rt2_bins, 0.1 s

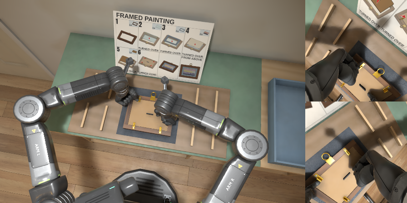R 476 -37 43, -12 57 -82, 17 -80 -58, 0, tips 21 44 81, 17 47 124, 6 44 75, -10 40 66, -22 38 60. L 530 74 47, -14 -66 -74, -15 -73 67, 0, tips 21 -44 80, 17 -48 124, 6 -44 74, -10 -40 66, -22 -38 60. Base. Camera 199 -82 1012, 33 8 -94, 18 -98 -2

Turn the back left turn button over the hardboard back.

0 130 124 131 129 129 128 255 128 128 128 128 128 128 128 128 128 128 128 128 128 128 128 128 131 130 127 130 128 255 128 128 128 128 128 128 128 128 128 128 128 128 128 128 128 128 128 128
